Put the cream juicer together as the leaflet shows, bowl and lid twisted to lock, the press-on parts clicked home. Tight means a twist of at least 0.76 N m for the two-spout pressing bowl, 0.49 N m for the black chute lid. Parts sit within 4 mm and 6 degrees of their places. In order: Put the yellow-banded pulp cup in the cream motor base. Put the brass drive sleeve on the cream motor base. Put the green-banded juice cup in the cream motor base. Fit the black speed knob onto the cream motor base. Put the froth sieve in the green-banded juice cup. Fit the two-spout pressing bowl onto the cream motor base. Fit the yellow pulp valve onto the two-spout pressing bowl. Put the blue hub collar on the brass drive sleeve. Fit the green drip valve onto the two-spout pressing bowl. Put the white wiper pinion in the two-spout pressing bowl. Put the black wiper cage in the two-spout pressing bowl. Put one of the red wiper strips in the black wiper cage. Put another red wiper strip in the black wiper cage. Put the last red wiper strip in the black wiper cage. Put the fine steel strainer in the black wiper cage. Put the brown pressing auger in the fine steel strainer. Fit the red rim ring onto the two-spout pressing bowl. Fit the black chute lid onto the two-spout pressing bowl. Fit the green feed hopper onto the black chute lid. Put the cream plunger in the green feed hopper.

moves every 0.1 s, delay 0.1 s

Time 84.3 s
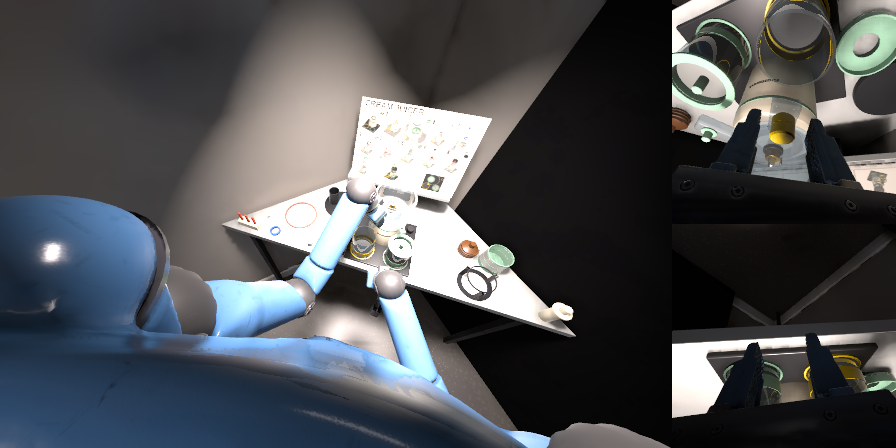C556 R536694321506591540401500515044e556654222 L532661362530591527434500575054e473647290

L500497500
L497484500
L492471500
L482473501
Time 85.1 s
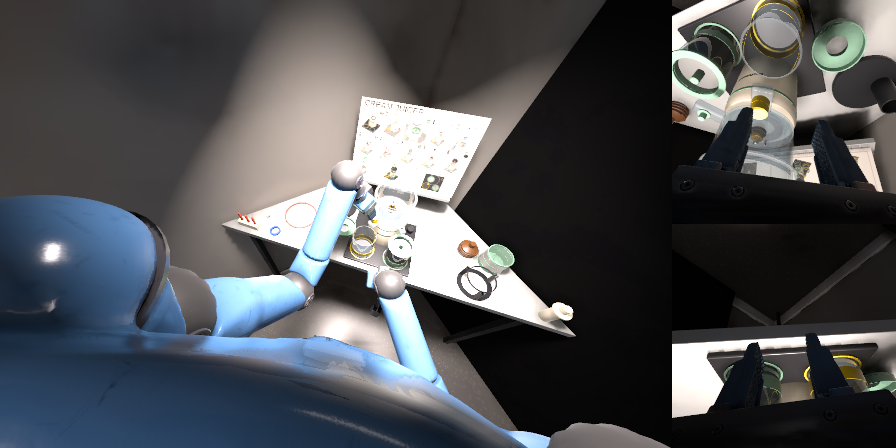C556 R536694321506591540401500515044e556654222 L520650363529592527432500574062e471646294

L451523504497494505500
L452524505496493505500
L452524505495493505500
L452524505495494506500
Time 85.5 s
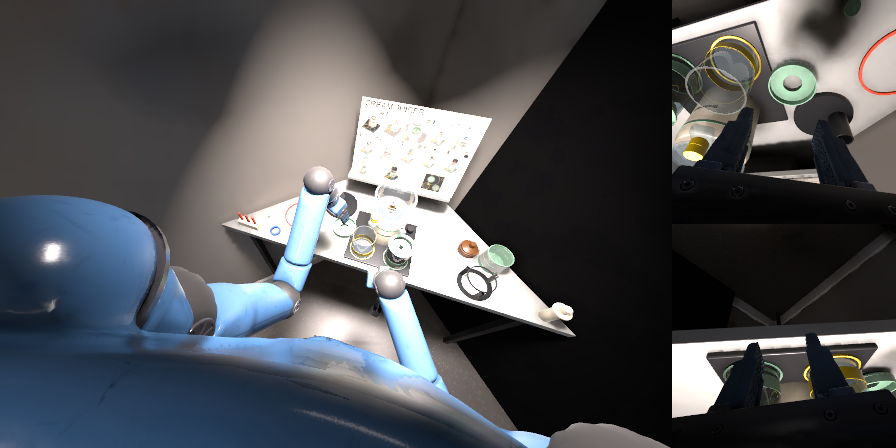C556 R536694321506591540401500515044e556654222 L498660365520595524425499567062e463649289

L452525505494494506500
L452524506493494505500
L452524507493494505500
L453524508493493505500
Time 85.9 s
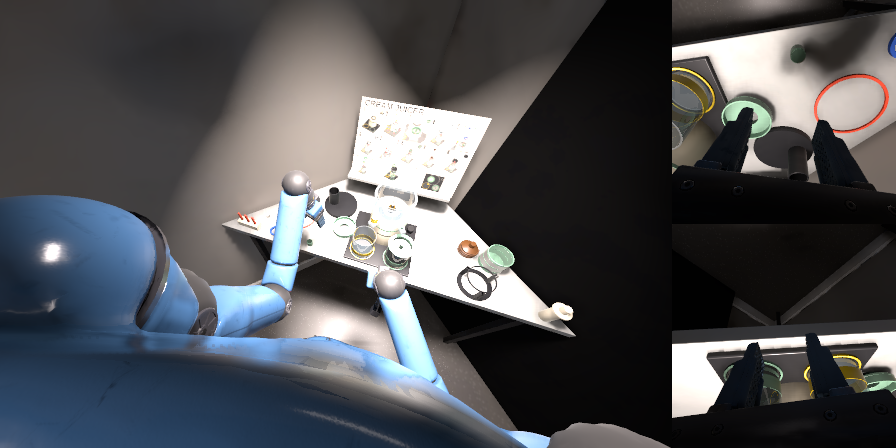C556 R536694321506591540401500515044e556654222 L476671368511598516420499560062e457650288

L453523509492493505500
L454523510492494505500
L454524511494495504500
L454524512497496503500
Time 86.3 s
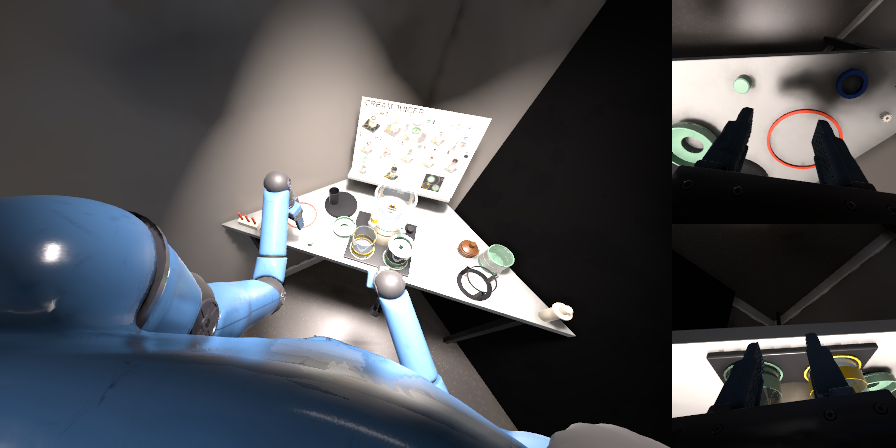C556 R536694321506591540401500515044e556654222 L455682371503600505414500552062e452649293

L456524512498497502500
L463523510
L472519508
L485511504
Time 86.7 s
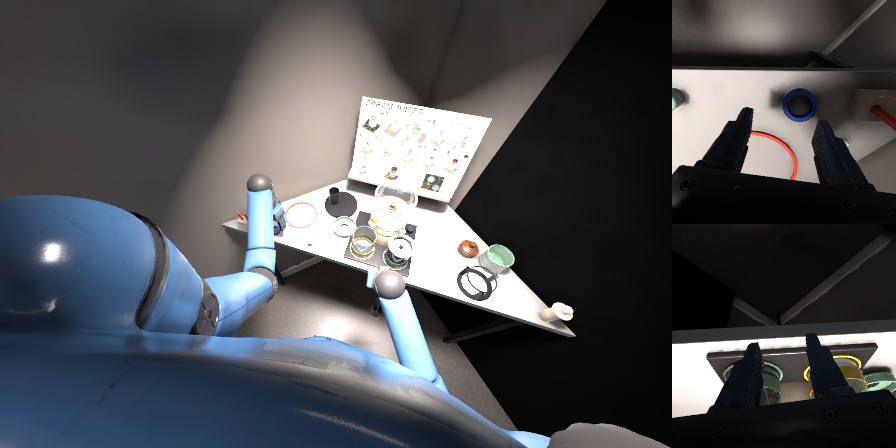C556 R536694321506591540401500515044e556654222 L436693376501600500412501548062e447646298

hold
hold
hold
hold
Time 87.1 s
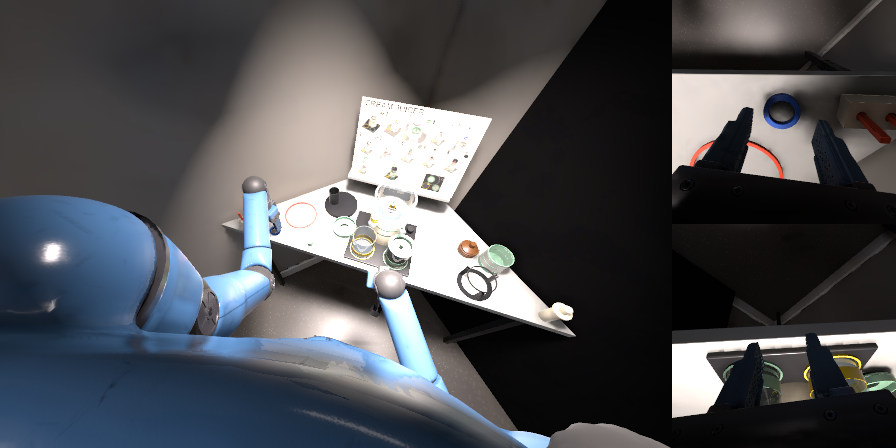C556 R536694321506592540401500515044e556654222 L432696377501600501412500548062e445646298

hold
hold
L501500500
hold
L501500500
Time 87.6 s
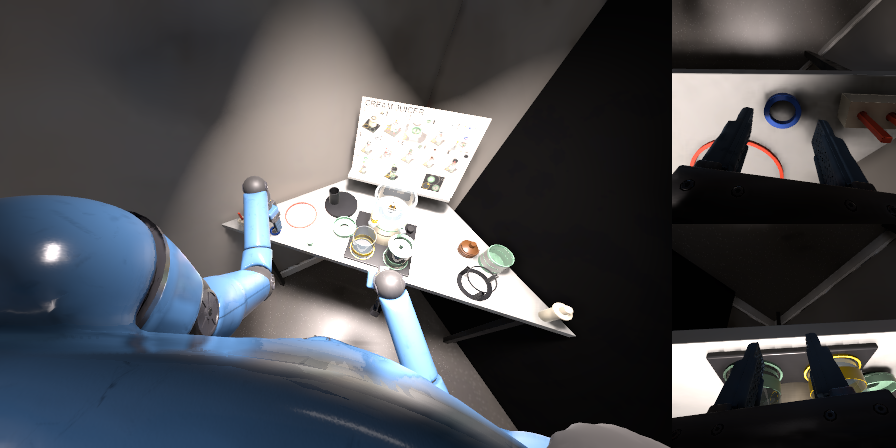C556 R536694321506592540401500515044e556654222 L432696377500600501412500548062e446646298

hold
hold
L501507502
L502515503501500500500
L501518501
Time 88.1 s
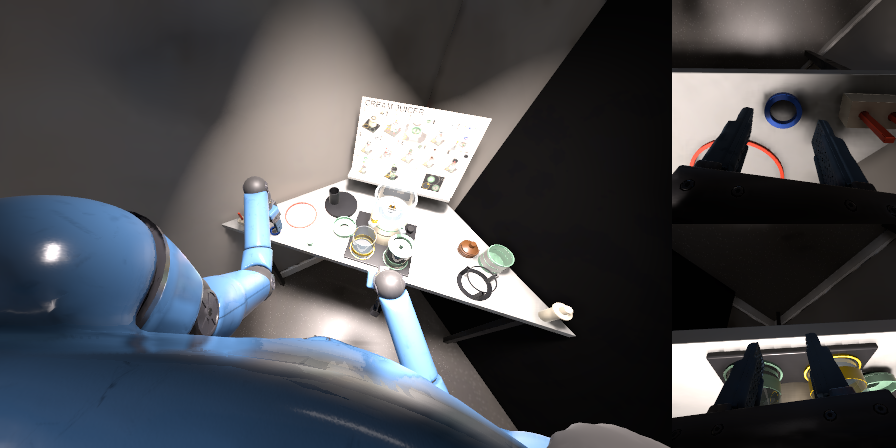C556 R536694321506591540401500515044e556654222 L433697378500600501412500548062e446646299

L500518500
L500515500
L500512500
hold
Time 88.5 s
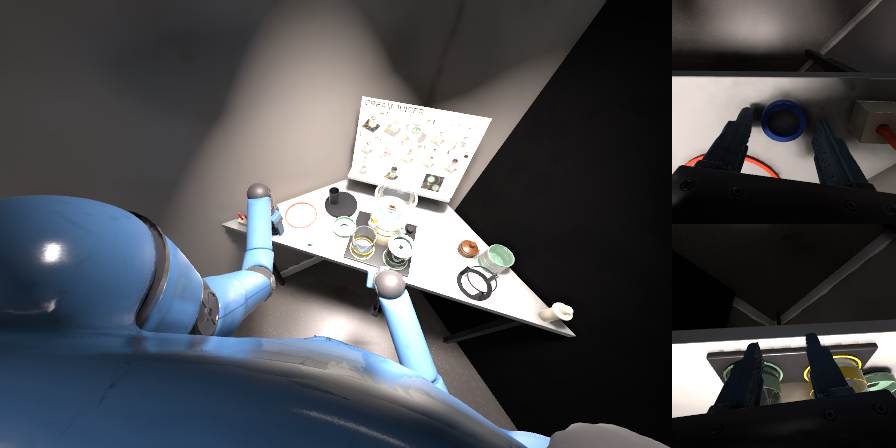C556 R536694321506591540401500515044e556654222 L433705378500600502412500548062e446646298

hold
L500500499
hold
hold
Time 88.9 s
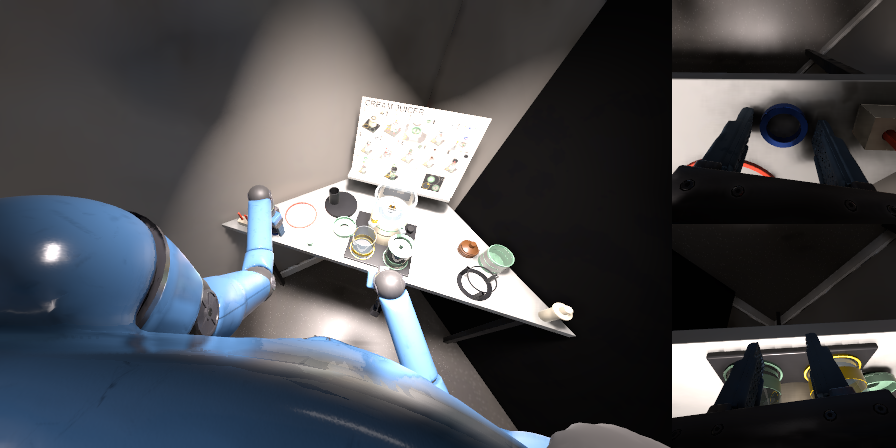C556 R536694321506591540401500515044e556654222 L433707378500600502412499548062e446646298

hold
L500500500500500499460
L500500500500500499460
L500499500500500500460
hold
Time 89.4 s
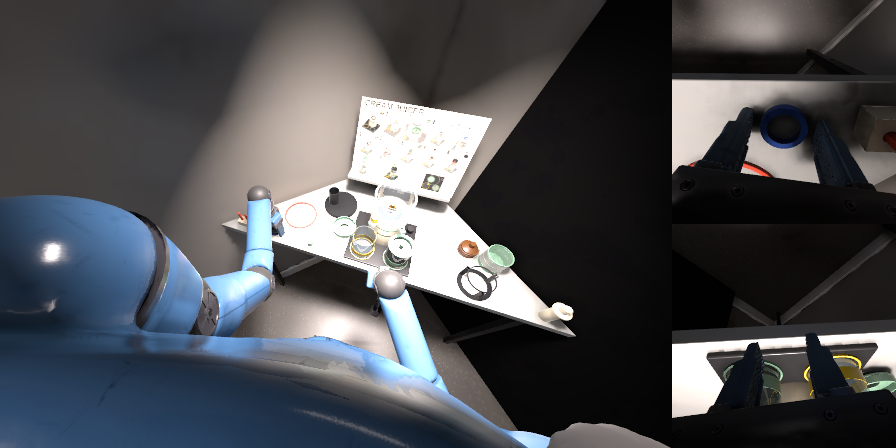C556 R536694321506591540401500515044e556654222 L433707378501600502412500548062e446646298

hold
L500500500500500500460
L500500500500500500490
L500500500500500500490
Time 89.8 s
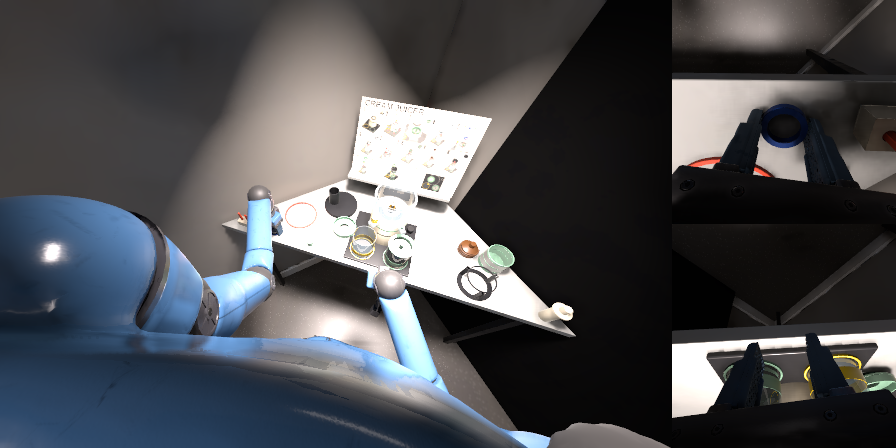C556 R536694321506591540401500515044e556654222 L433707378501600502412500548044e446646298

L502491500500500500490
L506475500
L514463500
L524459499
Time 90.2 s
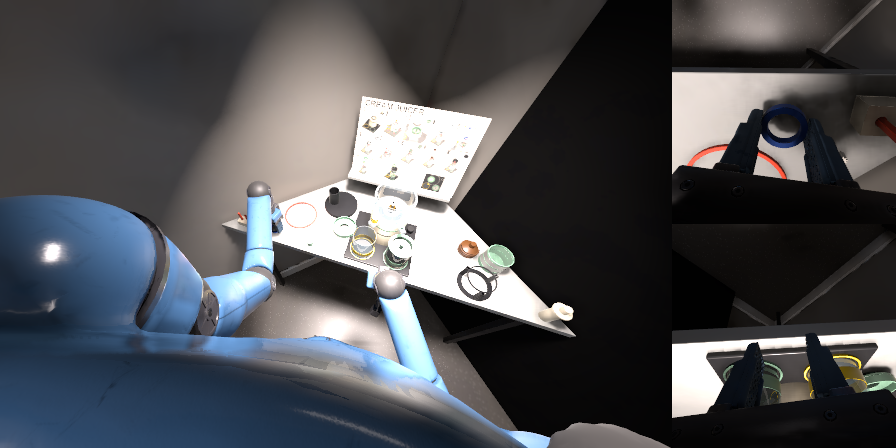C556 R536694321506592540401500515044e556654222 L435699378501600502412500548044e446646298

L533460498
L539464498
L542468499502500500500
L544472501506500499500
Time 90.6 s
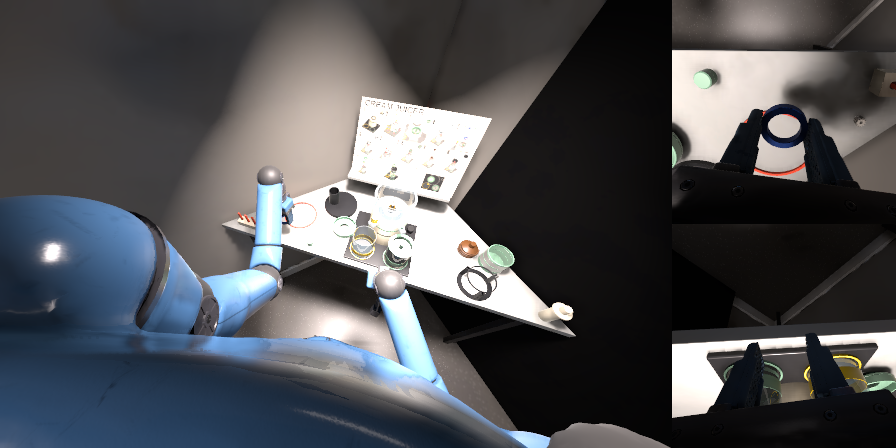C556 R536694321506591540401500515044e556654222 L450682378500600503412499548044e450646299

L546474501509501498500
L547475500509501497500
L548476500508500497500
L549477500507500497500
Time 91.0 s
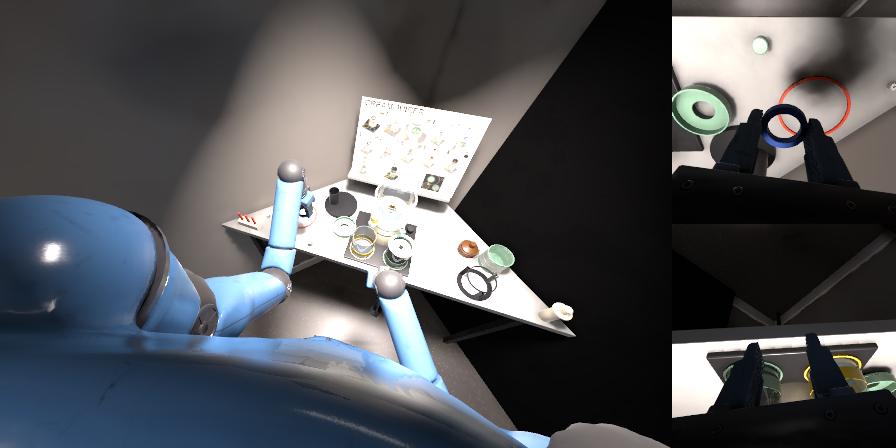C556 R536694321506591540401500515044e556654222 L471671378503599515412495548044e457647297

L549477501506500496500
L548477501505500495500
L548475500505501495500
L547474500505501495500
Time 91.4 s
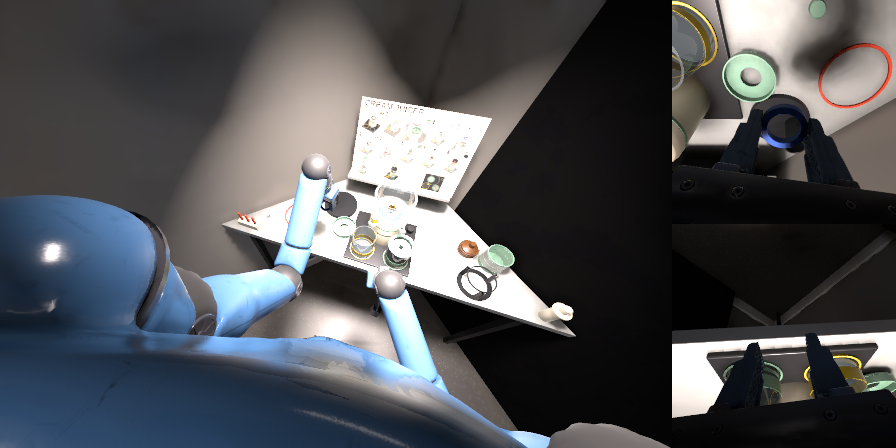C556 R536694321506592540401500515044e556654222 L492660378508597524412496547044e464645299

L547473500505500495500
L547473500504500494500
L546472501503501494500
L545471501503501495500
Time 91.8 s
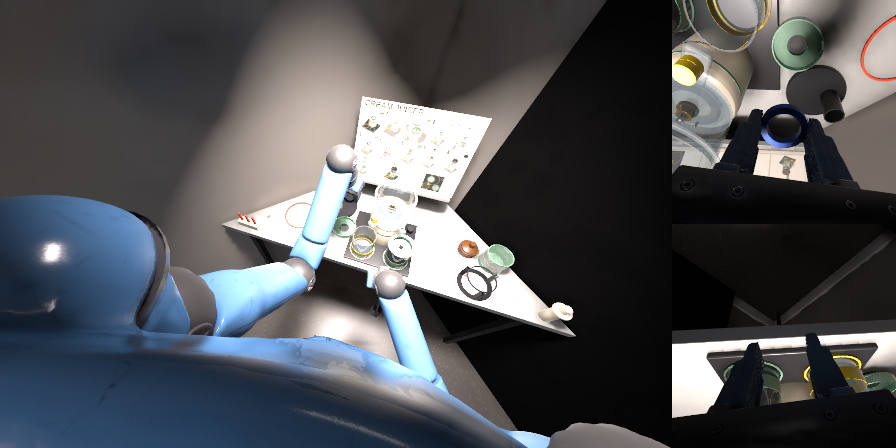C556 R536694321506591540401500515044e556654222 L514648378516594531412499548044e473641303

L545470500503501495500
L545469500502501495500
L543475500500501496500
L541486499497500499500
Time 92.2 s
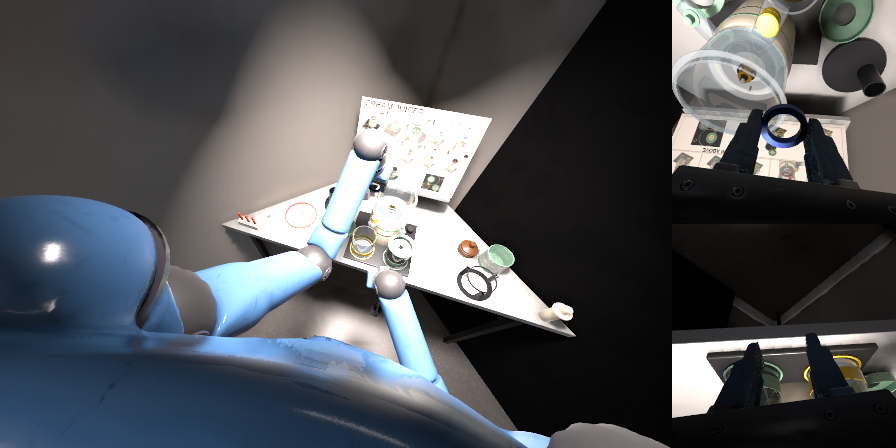C556 R536694321506591540401500515044e556654222 L534635379523591534413504549044e484634308

L533499499494500502500
L520510499492500504500
L512517498492500505500
L509519498492501506500
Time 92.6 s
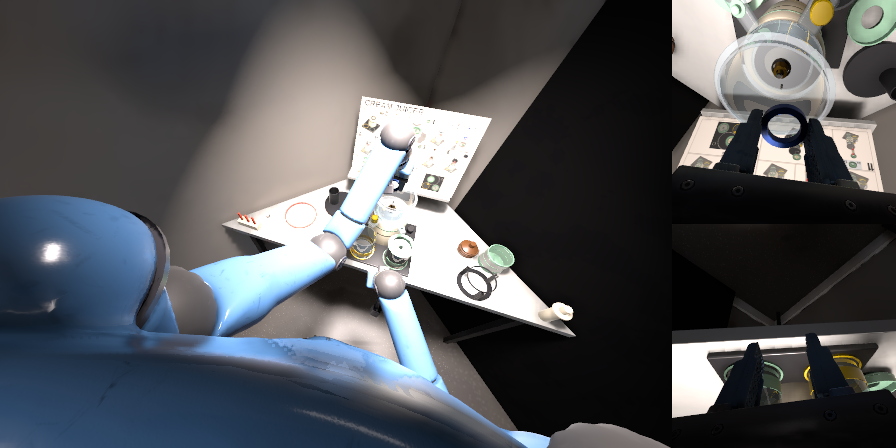C556 R536694321506591540401500515044e556654222 L546636378519595524413505548044e493626312

L508521498492501507500
L505524497491500507500
L503525497490500508500
L502526498490500509500
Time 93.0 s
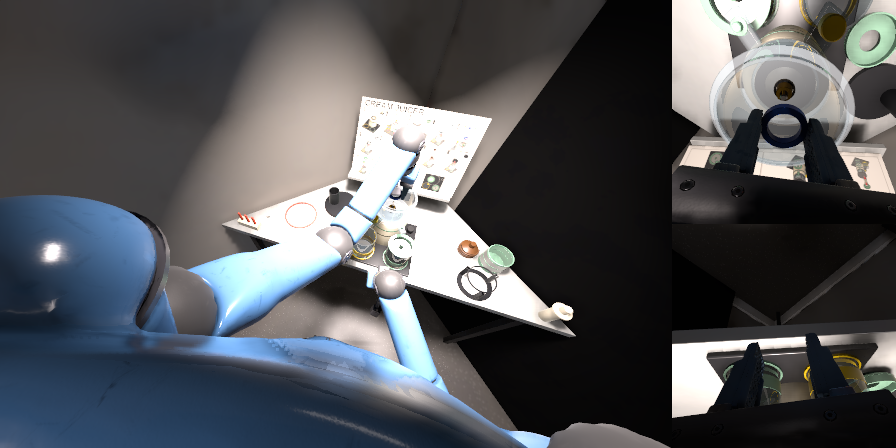C556 R536694321506591540401500515044e556654222 L549647377509599511412502548044e497622315

L501529498492500507500
L501535499
L500530499
L500515499
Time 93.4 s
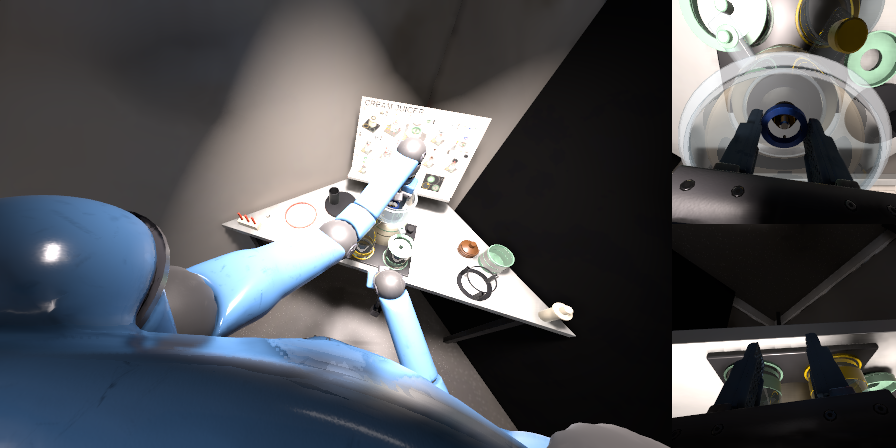C556 R536694321506592540401500515044e556654222 L550661377500600501412500548044e499618316

hold
L500499500
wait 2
L500499501
L500501501
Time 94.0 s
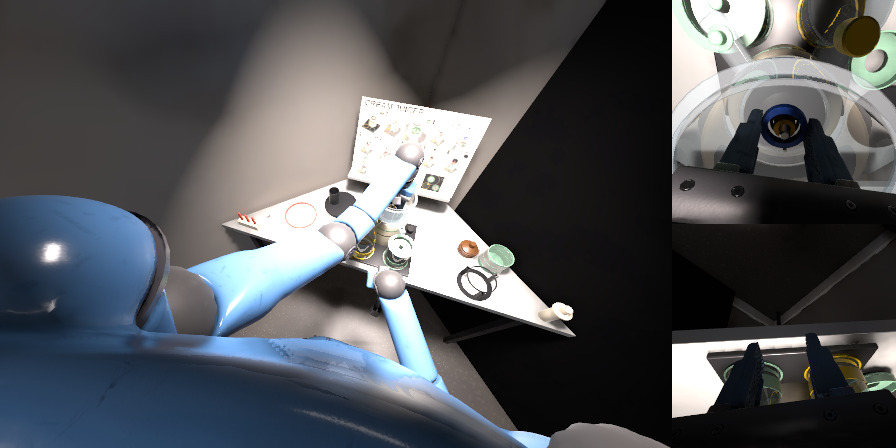C556 R536694321506592540401500515044e556654222 L550663377501600502412500548044e498619316

L500503501
L499505500
L499505500
L500505500
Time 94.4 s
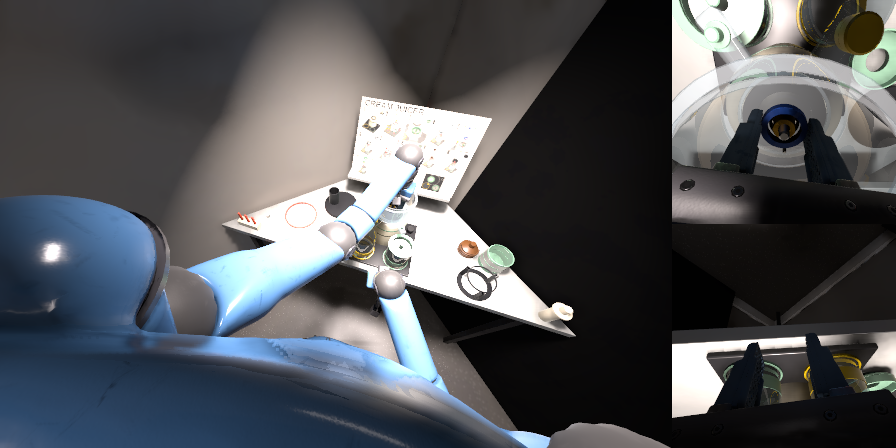C556 R536694321506591540401500515044e556654222 L550664377501600502412500548044e498619316

L500504500
hold
hold
L500500500500500500511
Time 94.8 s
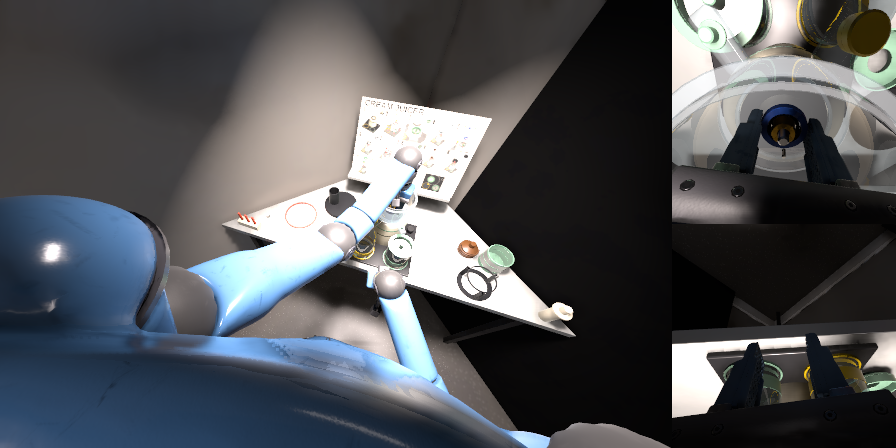C556 R536694321506591540401500515044e556654222 L550666377501600502412500548044e498619316

hold
hold
hold
R500498500 L500496499
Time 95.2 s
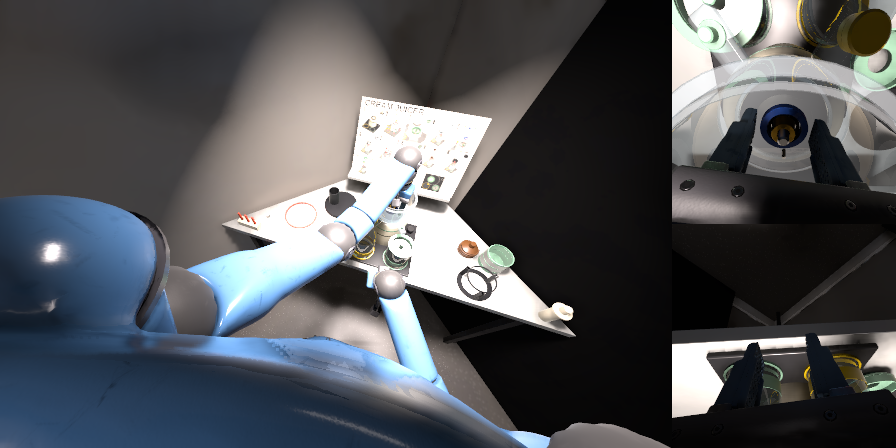C556 R536694321506592540401500515044e556654222 L550666377501600502412500548055e498619316

R500491500 L500480499
R500484500 L500464500501500499500
R500480500 L501453502506502495500
R499478501 L501452503511504492500
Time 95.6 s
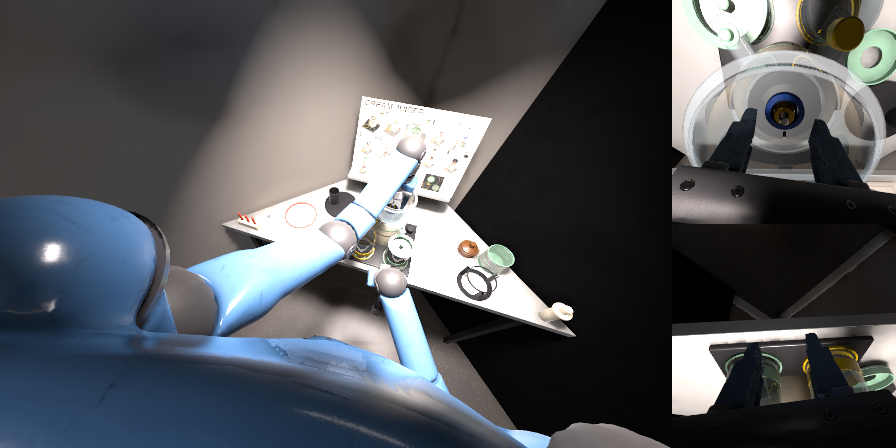C556 R536690321506591540401500515044e556654223 L550655377503600504413501549055e499618316

R499476501 L499462502511505493500
R499475502 L499473502509506494500
R498475504 L499479502508506495500
R498475505 L497481502508506496500
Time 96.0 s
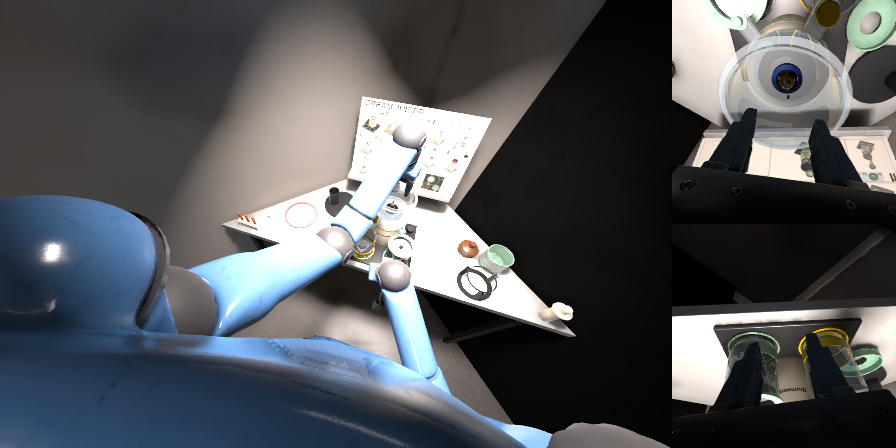C556 R536679322506591540401500515044e555654226 L550639378515597519417502556055e497622315

R498476506 L487491502508508498500
R497476507 L474501502508509500500
R495477509 L460506502508510501500
R494478511 L451508502509510503500
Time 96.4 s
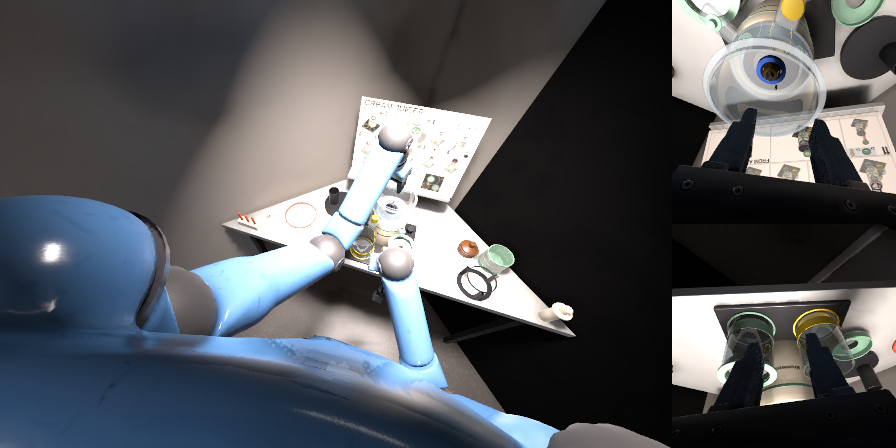C556 R535668324506591540401500515044e552654234 L542636379520594529425496566055e492627312

R493481513 L447509502509510504500
R493485516 L447508502508510505500
R493490518 L448508502506509507500
R492494519 L448509502505509508500
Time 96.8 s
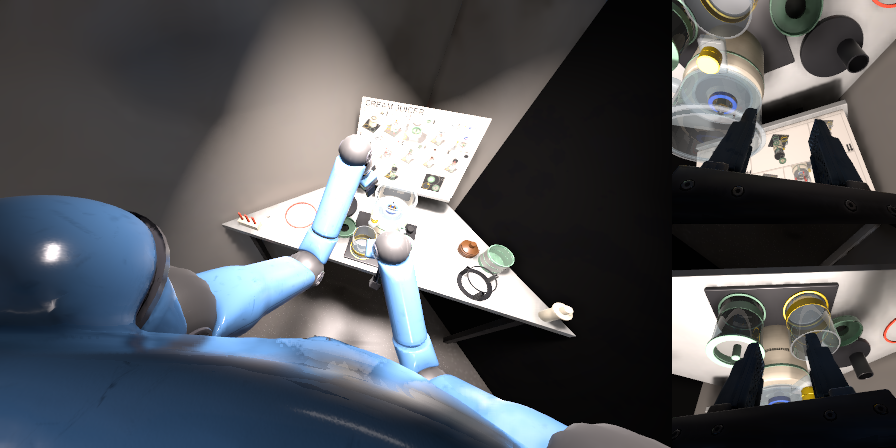C556 R532660331506591540401500515044e549653244 L519640380519591537437482575055e479638306

R491498521 L447509502505509508500
R488500524 L447508502504508509500
R482502532 L446508502503506508500
R477503540 L447508502502504507500
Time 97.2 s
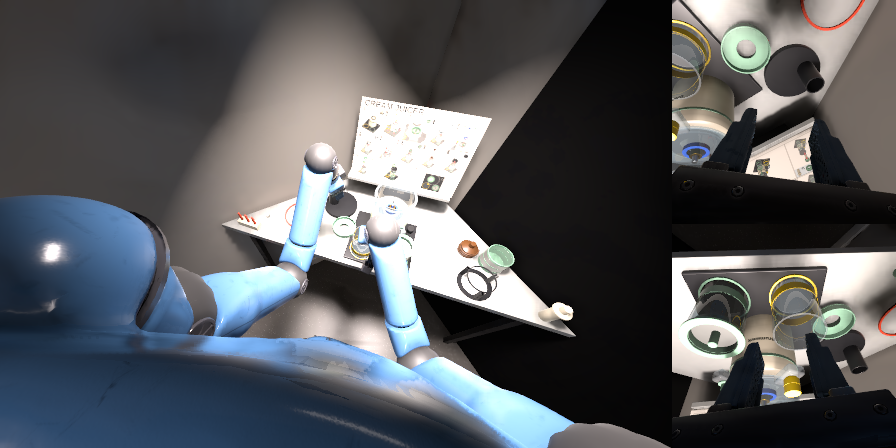C556 R527660341506592540401500515044e546650253 L495644381513590541450470581055e468644301

R472503542 L447509502500501506500
R468503539 L447510502499499506500
R462502534 L447511501499499506500
R457501526 L447512500498499505500
